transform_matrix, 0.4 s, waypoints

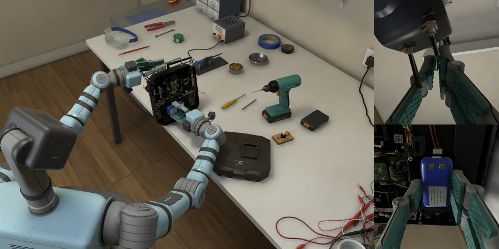R 658 -178 75, 67 72 -18, -13 -12 -98, 37. L 691 -112 248, 65 -76 -5, 75 64 17, 5. Camera -432 -417 1043, 72 13 -68, 18 -98 0
right matrix: 0.733 -0.127 0.668 0.658 -0.680 -0.122 0.723 -0.178 -0.011 -0.984 -0.175 0.075; gripper: 0.037
left matrix: 0.095 0.751 0.653 0.691 0.153 0.637 -0.755 -0.112 -0.984 0.172 -0.055 0.248; gripper: 0.005

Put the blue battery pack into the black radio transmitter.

right matrix: 0.719 -0.127 0.683 0.669 -0.694 -0.119 0.710 -0.170 -0.009 -0.985 -0.173 0.070; gripper: 0.000
left matrix: 0.064 0.762 0.644 0.694 0.150 0.630 -0.762 -0.113 -0.987 0.145 -0.074 0.236; gripper: 0.000
